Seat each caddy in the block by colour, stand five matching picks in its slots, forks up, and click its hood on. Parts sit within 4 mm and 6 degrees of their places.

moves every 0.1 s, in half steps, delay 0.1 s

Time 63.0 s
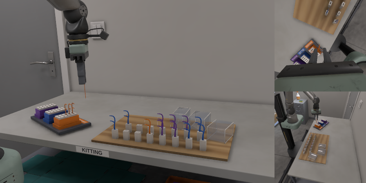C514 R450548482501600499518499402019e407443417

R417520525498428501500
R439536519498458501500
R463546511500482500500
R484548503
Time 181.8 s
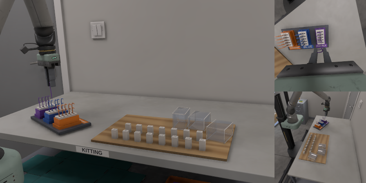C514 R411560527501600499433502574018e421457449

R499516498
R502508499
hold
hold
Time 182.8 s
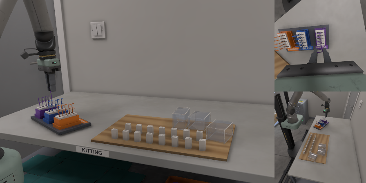C514 R411564527502600499433502575018e421458451

R500512500
R500512500
R500510500
R500510500
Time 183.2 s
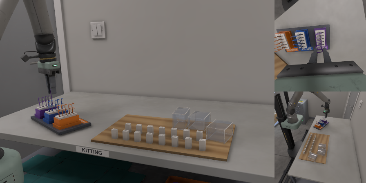C514 R411566527502600499433502575018e421459452

R500512500
R500512500
R500512500
R499512498
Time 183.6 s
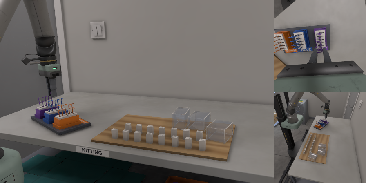C514 R411569527502600499433502575018e422460454

R500512500
R500510500
R502510499
R502508499
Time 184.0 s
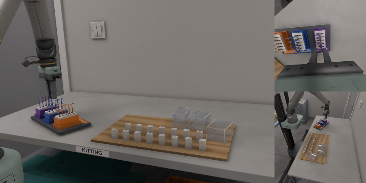C514 R411571527502600499433502575018e422461455

R500504500
hold
hold
R500502500500500500510
hold
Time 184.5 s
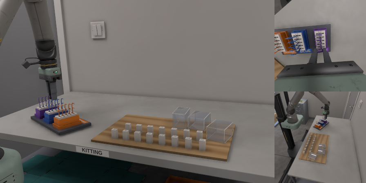C514 R411572527502600499433502575018e422461455

hold
hold
R500494500
R500484500
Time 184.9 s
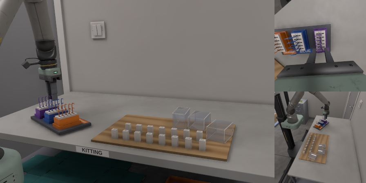C514 R411572527502600499433502575028e422461455

R500468500
R500454500
R500450500
R500454500
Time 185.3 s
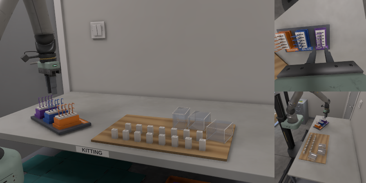C514 R411565527502600499433502575028e421459452

R501464502
R500478500
R500488500
hold
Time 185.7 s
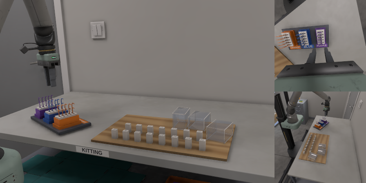C514 R411558527502600499433502575028e420457449

hold
hold
B500496500
B500485500
B500469500
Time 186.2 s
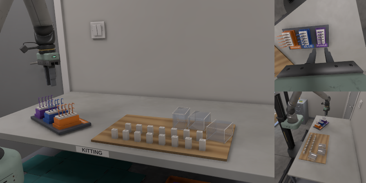C514 R411557527502600499433502575028e421456448

B500455499
B500448499
B500447499
B500451500
